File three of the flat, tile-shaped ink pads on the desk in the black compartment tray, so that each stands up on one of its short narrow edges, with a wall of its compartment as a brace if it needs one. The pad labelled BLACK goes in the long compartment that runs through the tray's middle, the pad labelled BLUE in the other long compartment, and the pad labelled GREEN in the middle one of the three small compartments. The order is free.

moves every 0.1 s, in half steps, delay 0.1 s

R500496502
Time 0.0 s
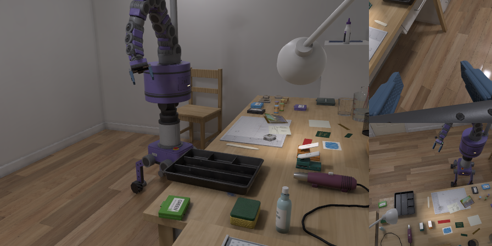C517 R445570672527568432404519480094e438471734

R500498502 B500498502
B501493505
B501487511
B502479517
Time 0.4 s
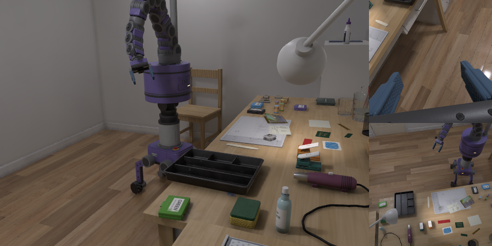C517 R446569670528568432404519479094e437471731

B503472522
B504466527
B504461532
B505456537
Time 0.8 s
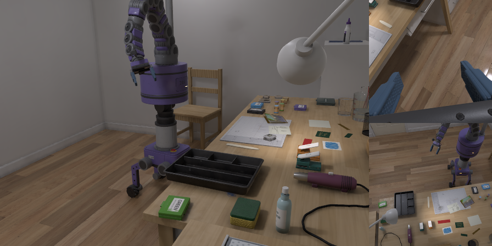C517 R450569655534568435406519471094e437471716

B506451541
B507446544
B507442548
B508438551
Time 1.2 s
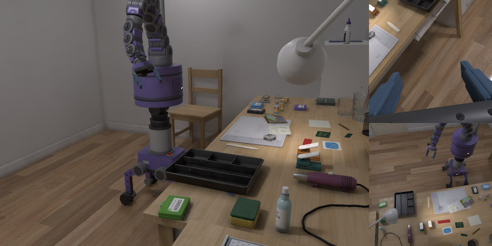C517 R461569634542568440411519459094e439471692

B509436554
B509433556
B509431557
B510429558
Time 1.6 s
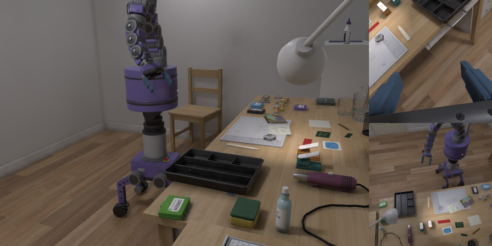C517 R478569609552568448419519444094e447471663

B510429559
B510429559
B509430558
B509432556
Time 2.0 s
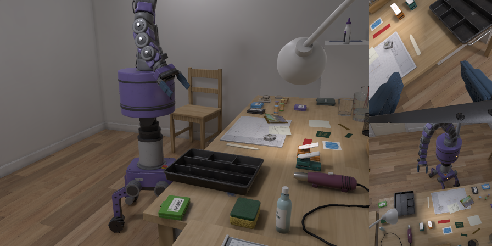C517 R501570585560568458431519431094e460471633

B509434555
B509436553
B508439550
B507442548
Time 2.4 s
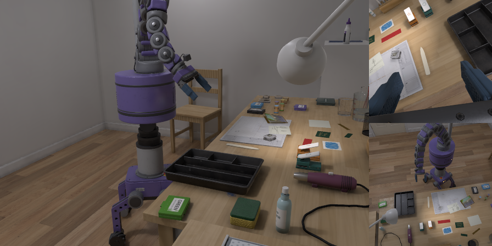C517 R525570568566568469443519420094e477471609

B507447544
B506452540
B505457535
B504463531
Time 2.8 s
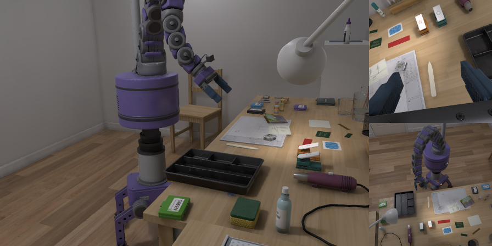C517 R545570558570568477453519414094e492470593

B503469526
B503475521
B502481515
B501488510
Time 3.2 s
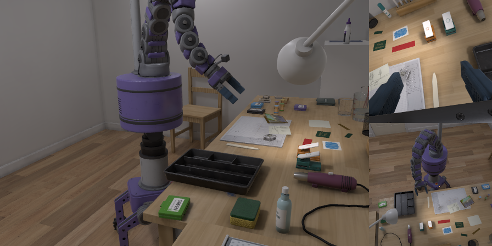C517 R556570553571568482459519411094e501470586

B500494505
hold
hold
hold
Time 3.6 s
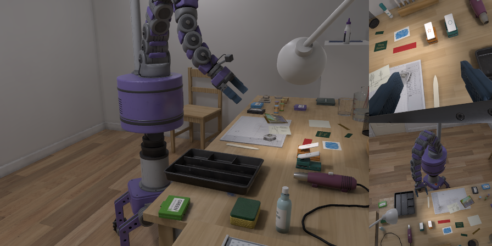C517 R557569553571568483460519410094e502470585

hold
hold
R515500522499494503500
R532502550498488505500
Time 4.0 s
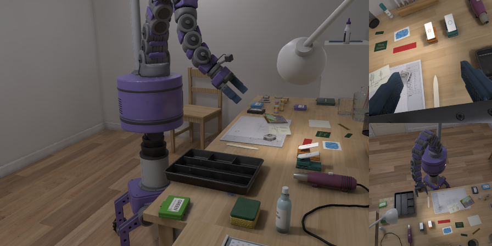C517 R558570555571569484461519410094e504470585

R549504576496482506500
R559504593497476508500e563496553
R568502604495472508500e565496558
R570504608495472508500
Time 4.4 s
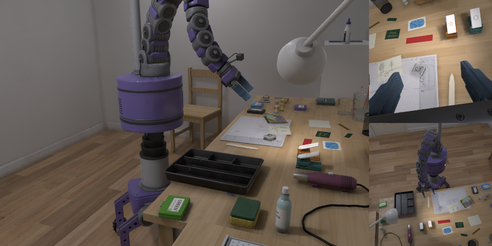C517 R571571574569572493476514404094e517469597

R568504609497472508500
R568504609496470506500
R569502606498470505500e557504559
R569502606498470505500e553504554
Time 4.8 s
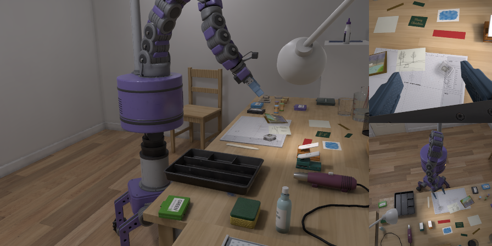C517 R587573597565576506497510401094e531470613

R567502607497470503500e552506557
R565504608497472503500
R563506607499472503500
R563504608498470501500
